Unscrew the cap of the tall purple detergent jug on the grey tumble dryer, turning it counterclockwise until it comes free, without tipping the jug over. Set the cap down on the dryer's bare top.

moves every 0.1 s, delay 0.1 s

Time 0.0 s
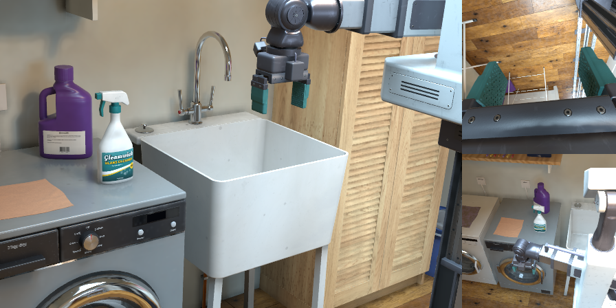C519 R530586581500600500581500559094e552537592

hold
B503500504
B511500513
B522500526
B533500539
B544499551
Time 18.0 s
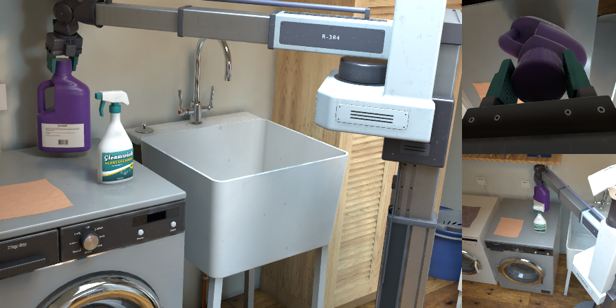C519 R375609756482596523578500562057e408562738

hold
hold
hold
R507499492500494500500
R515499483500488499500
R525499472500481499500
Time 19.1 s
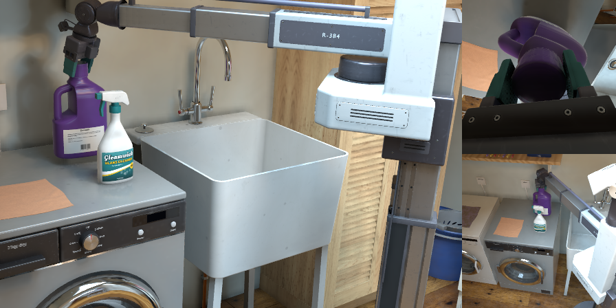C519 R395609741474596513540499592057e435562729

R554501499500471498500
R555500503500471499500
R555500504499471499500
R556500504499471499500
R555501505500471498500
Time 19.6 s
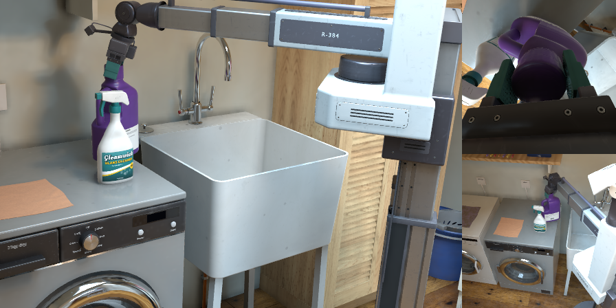C519 R421609741473596498490499600057e461562735

R556501505500471498500
R556501505500471498500
R556501505499471498500
R555500505500471498500
R556500506500471498500
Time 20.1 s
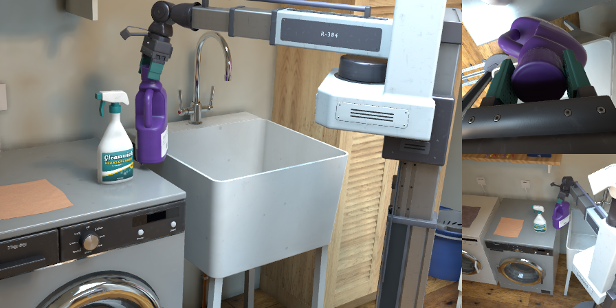C519 R449609744479597485443500582057e484562741

R556500506500471498500
R556501506499471497500
R552501505499473497500
R546500505499476497500
R537500504500481498500
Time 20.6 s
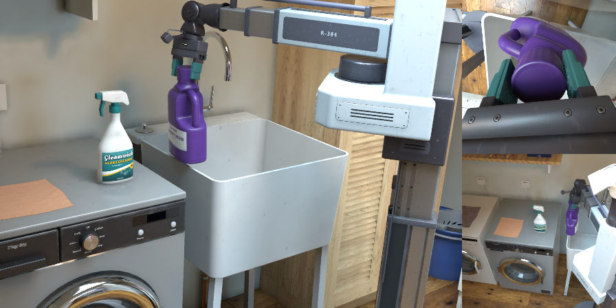C519 R475609747491597477411503546057e502562745

R527500503500486499500
R514500502500492499500
R505500502
hold
hold
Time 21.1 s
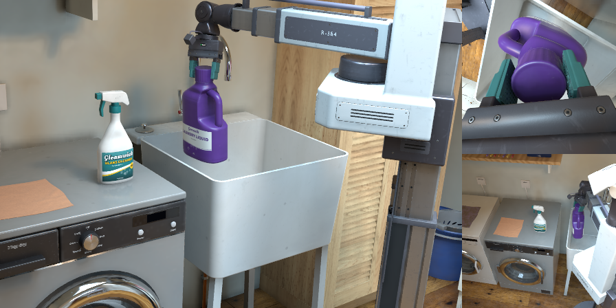C519 R484609748496597475404504529057e507562746

hold
hold
hold
R501500500
hold
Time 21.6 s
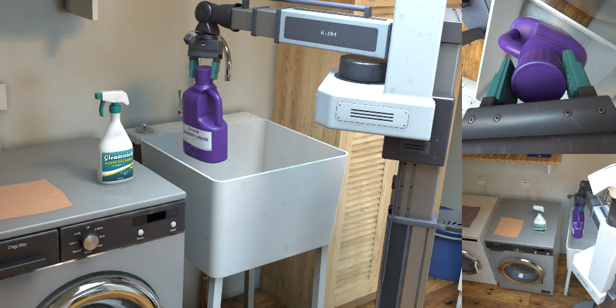C519 R484609748496597475405504530057e507562746

hold
hold
R500501500e500503500
R500505500e500507500
R500511500e500513500
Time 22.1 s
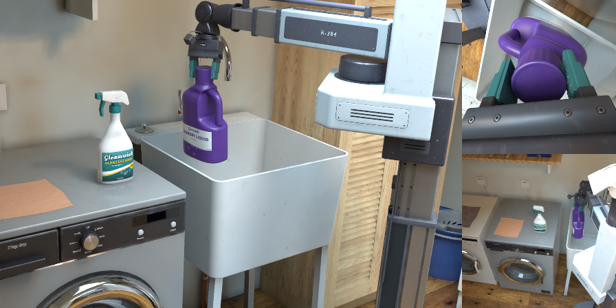C519 R485610748496597475405504530057e507563746

R501517500e500518499
R501523500e500521499
R501529500e500524498
R500529500e500524498
R500529500e500524499
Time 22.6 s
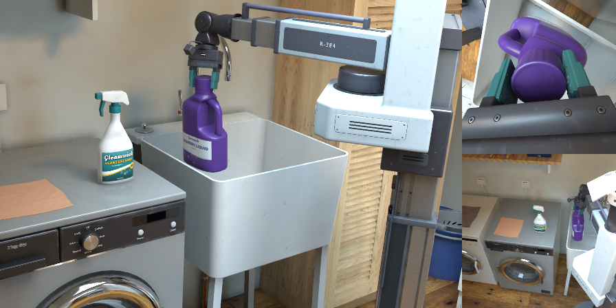C519 R485619748496597476405504530057e507573746

R500527500500500500500e500524500
R500529500e500524499
R500528500e500524500
R501527500e500524500
R501529500e500524500
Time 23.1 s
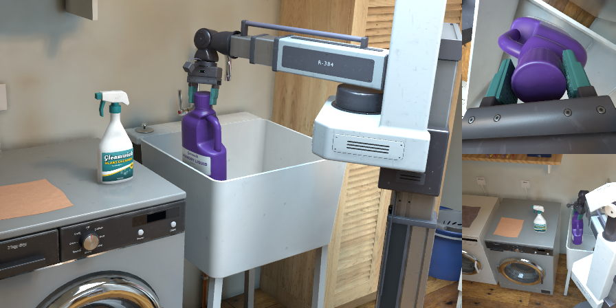C519 R484632748496597476405504530057e507586745

R500527500e500524500
R500528500e499524500
R500528500e500524500
R501528501e500524500
R500527501e500524501
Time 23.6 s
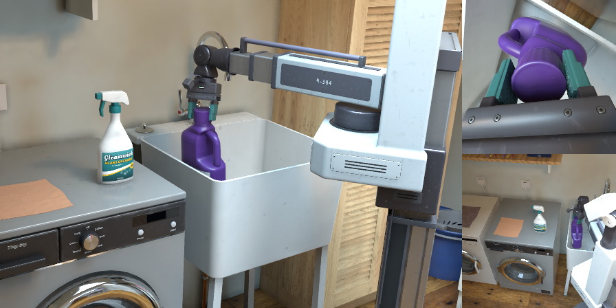C519 R485644748496597476405504530057e507598745

R500527500e500524500
R500525500e500524500
R501520500e500523502
R501513500e500516502
Re500507500
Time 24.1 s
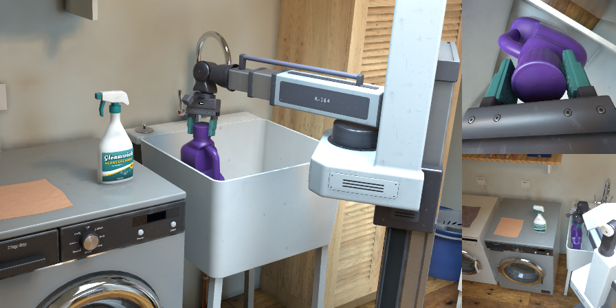C519 R485656748496597475405504530057e507609746

hold
hold
hold
hold
R498500499500492499500
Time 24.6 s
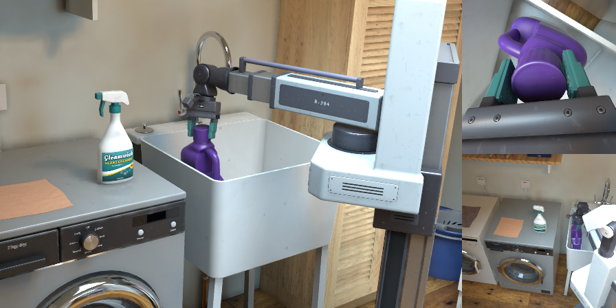C519 R485656748496597476405504530057e507609746

R496500497499484499500
R495500496499479499500
R497499496499478499500
R499499498499477499500
R499499498498474500500
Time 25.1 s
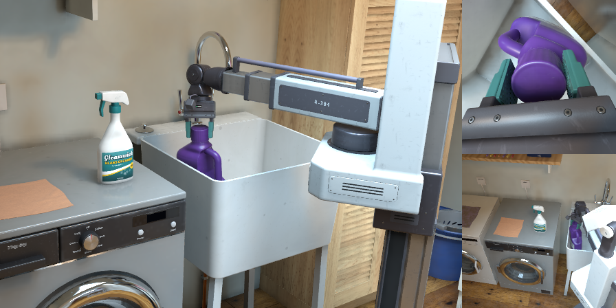C519 R484656747508597476400507497057e501609745

R499499498496471501500
R499498498496469501500
R498499499497468502500
R498499499497466502500
R497500498495465503500
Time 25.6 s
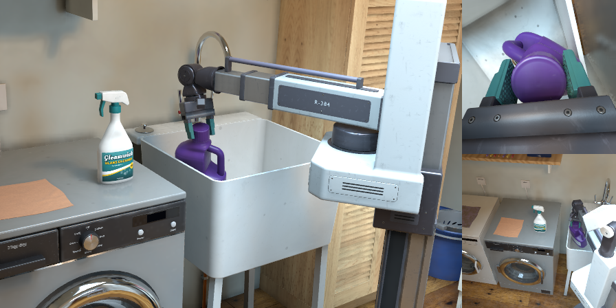C519 R485656747522595480411511455057e496609745

R496500497494467503500
R498501498495478505490
R499502500496488505490
R499502499496495505490
hold
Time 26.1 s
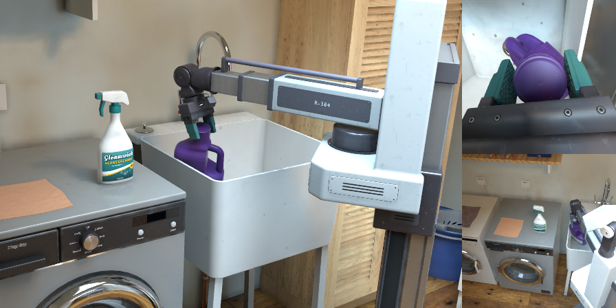C519 R486655748529594485431510428060e494609743

hold
hold
hold
hold
R498500498497502503500
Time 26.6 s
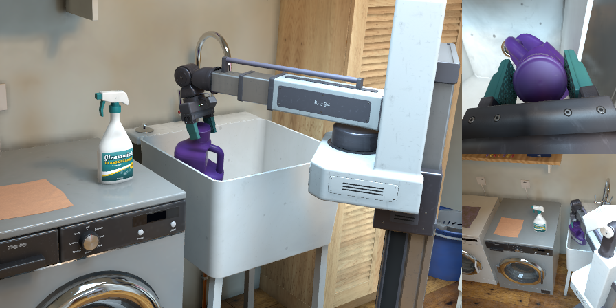C519 R486655749529594485431510428060e494609744

R499500499496508503500
R501499500496515502500
R504498501496521501500
R505497502495525500500
R505497503494526500490
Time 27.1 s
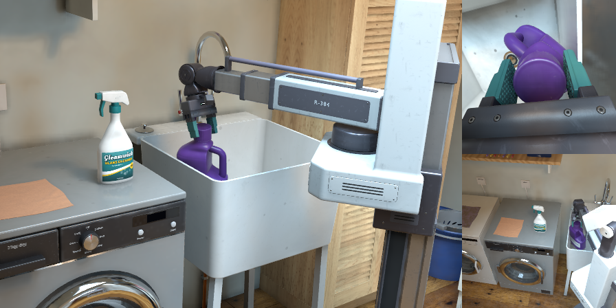C519 R487655749522593471414504449057e498609749

R505497504494527499490
R505496505494526500490
R505495504494525500500
R504495503494522501500
R503496503495517500500
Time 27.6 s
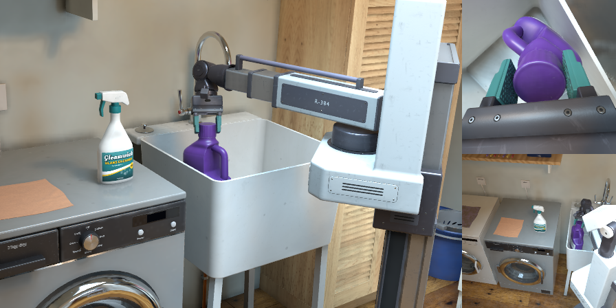C519 R489653750507589456401501487057e505609756

R502497503497512500500
R501498502498507500500
hold
hold
R500499500499499500500
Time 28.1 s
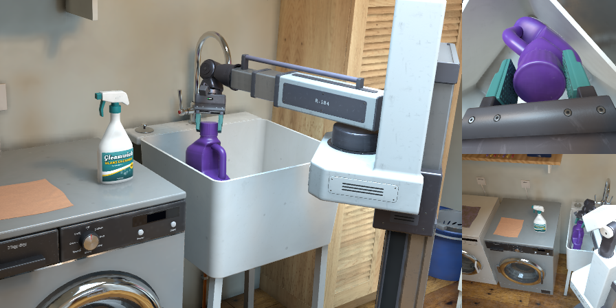C519 R490652751499588452400500502057e510609758

hold
hold
hold
R501497500
R501492500e501495502
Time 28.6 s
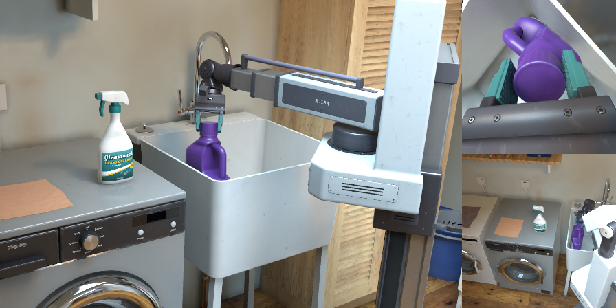C519 R490652751499588452400500502057e510609758

R500485500e500488502
R500479500e500482502
R500474500499500500500e500477502
R501469500e500476504
R500466500e500475505
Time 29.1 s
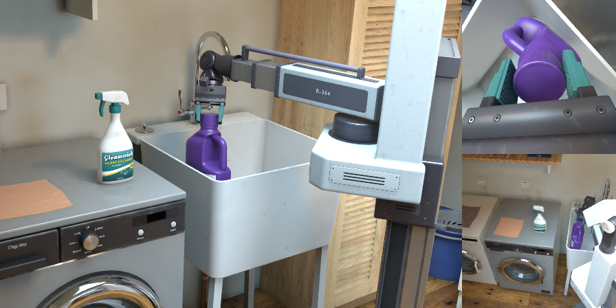C519 R490642751499587451400500502057e510600759

R500467500e500476504
R500469500e500476502
R501470500e500476501
R500468500e500476502
R500469500501500500500e500476502
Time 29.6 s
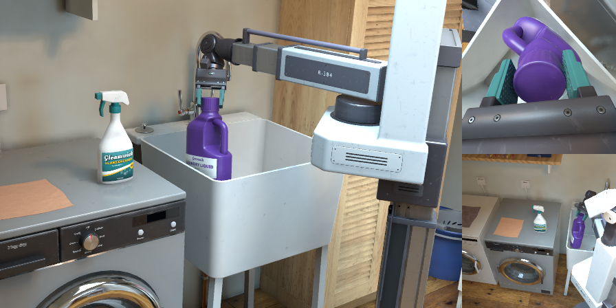C519 R490629751499587450400500502057e510587759

R500468500e500476502
R501469500e500476501
R500469500e500476501
R500469501e500476502
R500469501e500476502
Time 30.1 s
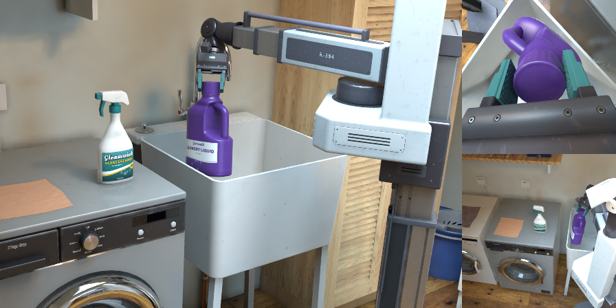C519 R490617751499587450400500502057e509575759

R501469500e501476501
R500471500e500476500
R500475500e500476498
R500482500e500482497
R501490500
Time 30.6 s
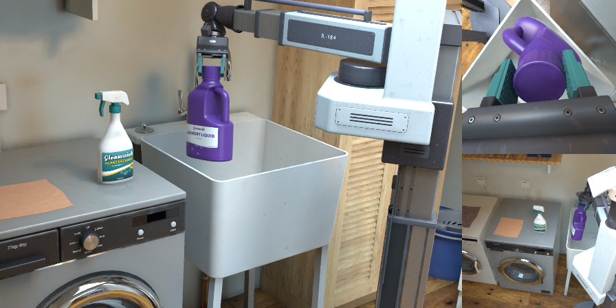C519 R490605751499588452400500502057e509563759

hold
hold
hold
hold
R490500498500501500500
R478500496501502500500
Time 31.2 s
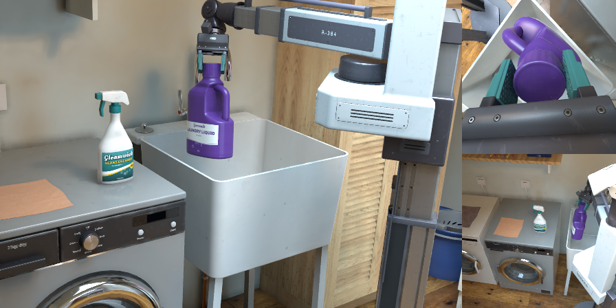C519 R490605751499587452400500502057e509562758

R464501494502502501500
R456501492502503501500
R450502491502503501500
R448502490503504500500
R447502491503504500500
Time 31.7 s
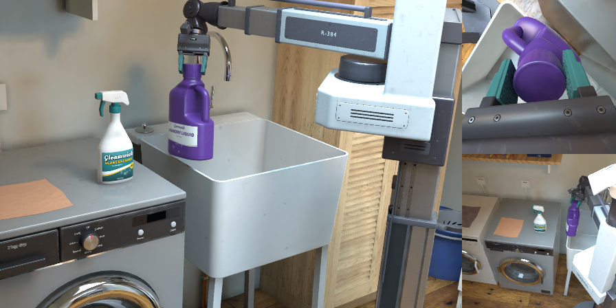C519 R470606747497590456400500506057e490562754

R447501491503504500500
R446502491503503500500
R447502490504503500500
R447502490504504500500
R448501491503504500500
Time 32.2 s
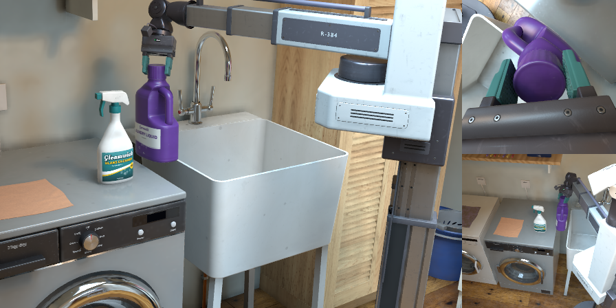C519 R444607742496593462401500512057e466562749

R451501492503503500500
R456501492503503500500
R465501494503502500500
R475500495502502500500
R487500498
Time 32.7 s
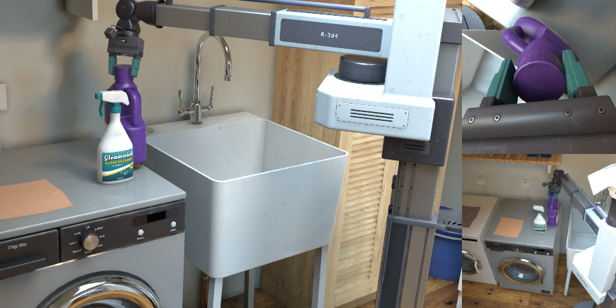C519 R422608738494594467401500517057e447562745

hold
hold
hold
hold
R501500501501500500500
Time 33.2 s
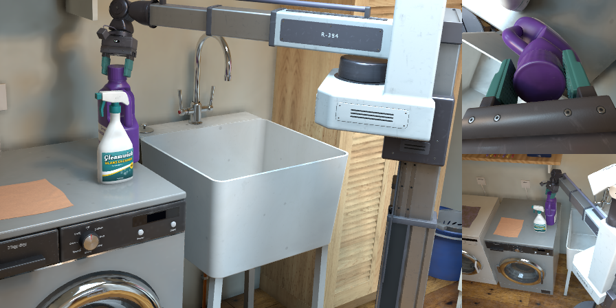C519 R420608737494594468402500518057e446562744

R501504501e500506500
R501511500e499513500
R500516500e499518501
R500515500e499517501
Re499510500
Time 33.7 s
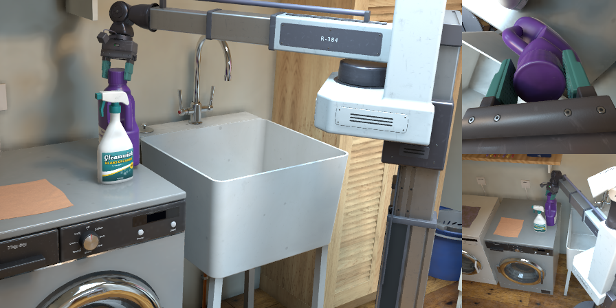C519 R420613737494595468402500518057e446567744

hold
hold
R499499501
hold
hold
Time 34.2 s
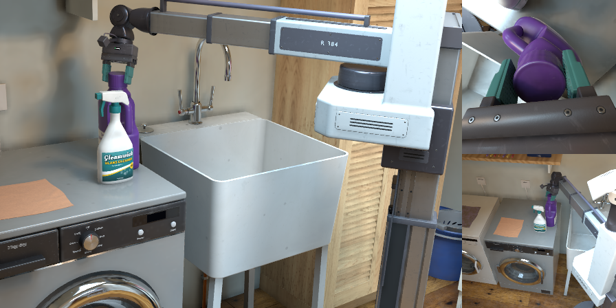C519 R420614738494595468402500518057e446567744

hold
hold
hold
hold
R501501500500500500517
hold
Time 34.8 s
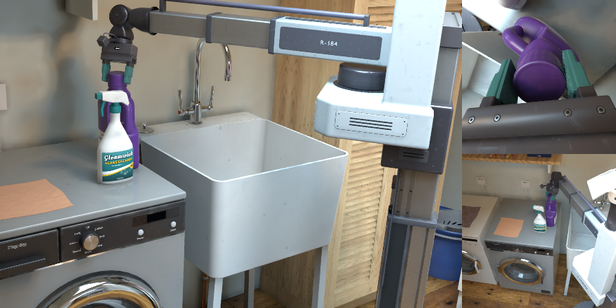C519 R420614738494595468402500518057e446567744

R500501500
R499501500500500500500
hold
hold
hold
hold
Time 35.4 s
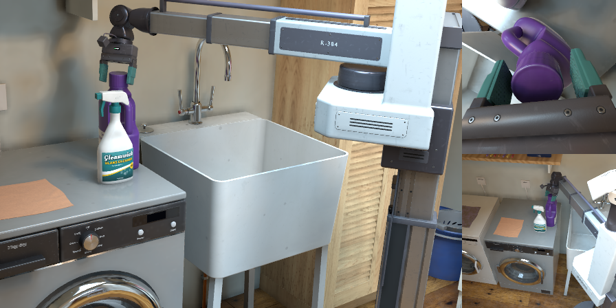C519 R420614738494595468402499518074e446568744

R500500500
R500498500
R500497500
hold
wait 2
R501502504504514498500
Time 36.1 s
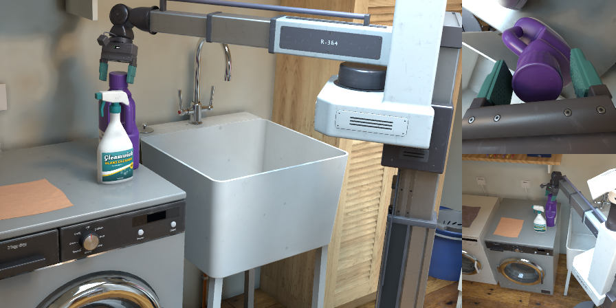C519 R420613738494595468402499518074e446567744

R502504507509529496500
R502505506511542494500
R501504504510548493500
R500504503509551492500
R501503503508552491500
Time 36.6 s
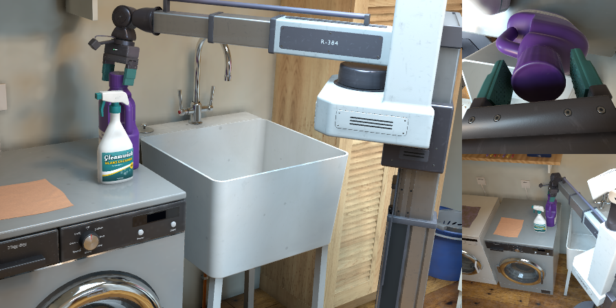C519 R421615740489599488429501570074e449567737

R501502502506551490500
R502502501503551490500
R501501501501552493500
R501500500500553496500
R500499500500552499500
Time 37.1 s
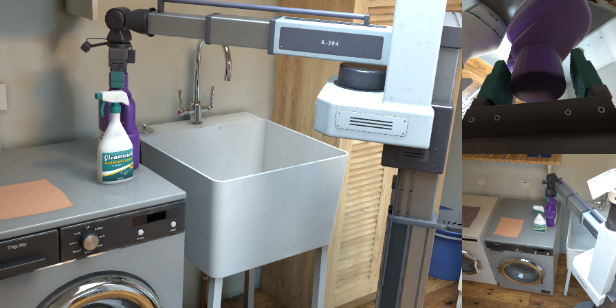C519 R421616741500600500510500599074e445567734

R500500500500551500500
R500500500500544500500
R500500500500535500500
R500500500500520500500
R500500500500508500500
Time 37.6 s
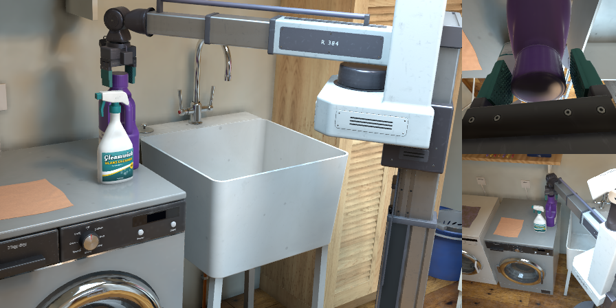C519 R421616741500600500575500566074e445567734

hold
hold
hold
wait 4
R499500499500500500492
R499500498500500501460
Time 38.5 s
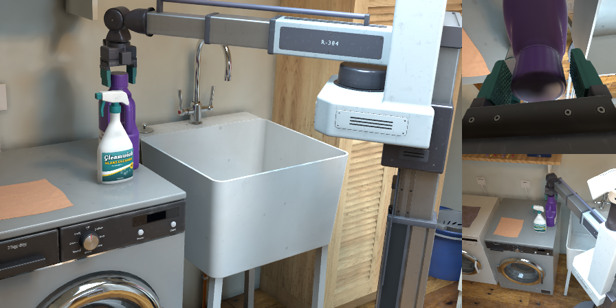C519 R421616741500600500577500564074e445567734

R500500498500500501460
R500500499500500500460
R500500500500500500460
R500501500500500500460
R500501500500500500490
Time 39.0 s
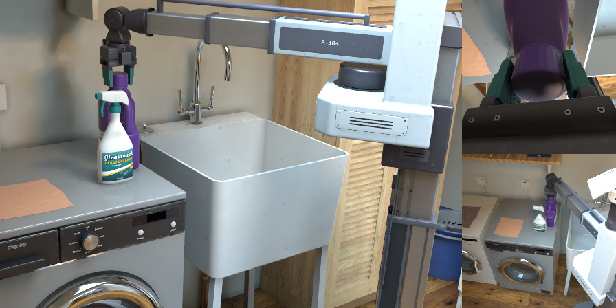C519 R421616740500600500577500564057e445567733

R499500500500500500490
R499500500500500500490
hold
hold
hold
hold
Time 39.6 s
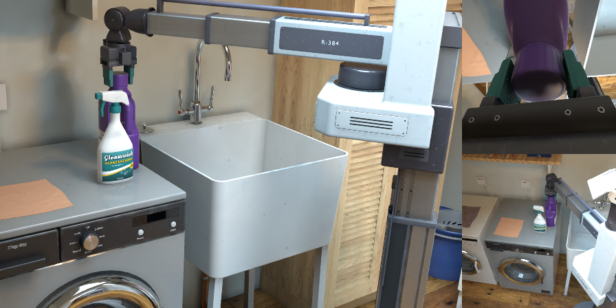C519 R421616740500600500577500564057e445567733

hold
R499498500
R500493500e499493500
R500488500e500488500
R501487500e500487500
R501490500
hold
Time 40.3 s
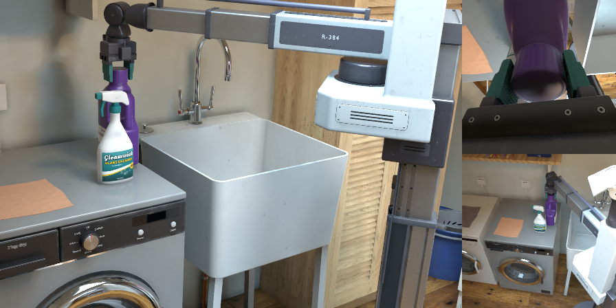C519 R421612741499600500577500564057e445563733

hold
hold
R507499504500500499500
R514499509
R523499515
R529500519500501500500
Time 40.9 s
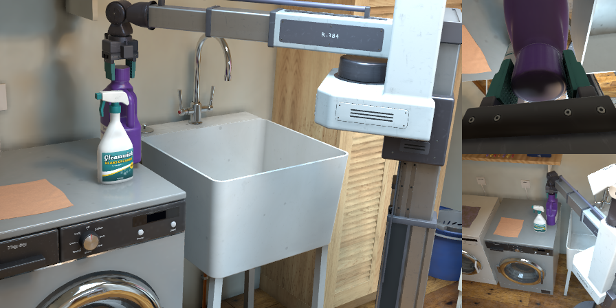C519 R424611743500600500577500564057e449562736

R533500522
R533500523
R530499521
R525499517
R518500511
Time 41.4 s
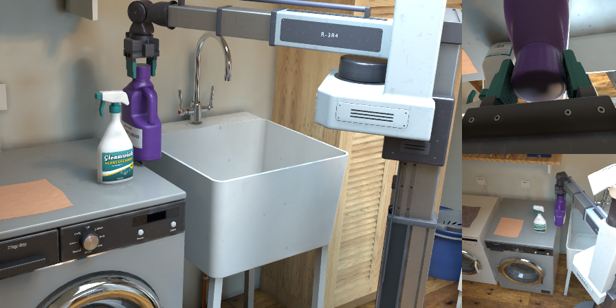C519 R439611754500600500577500564057e463562744

R512500508
R507500504
hold
hold
R500499500500501500500
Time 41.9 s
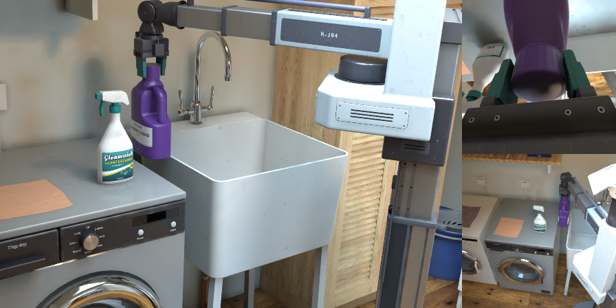C519 R444611757500600500577500564057e466562746

hold
hold
hold
hold
hold
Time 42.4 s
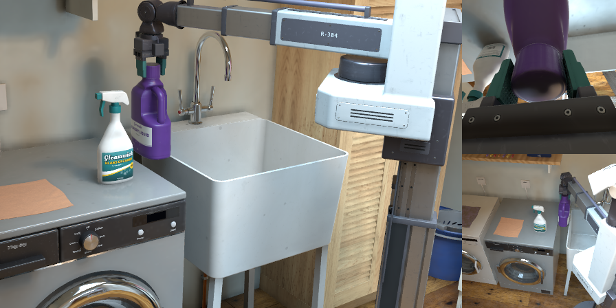C519 R444611757500600500578500563057e466562746

hold
hold
hold
hold
R501501499e500503499
Re500504499
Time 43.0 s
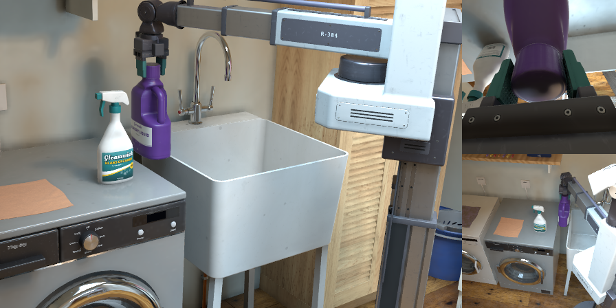C519 R444611757500600500578500563057e466562746

R500502500e500504500
R500502500e499504500
R500503500e500505500
R501503500e500505499
R501503500e500506500
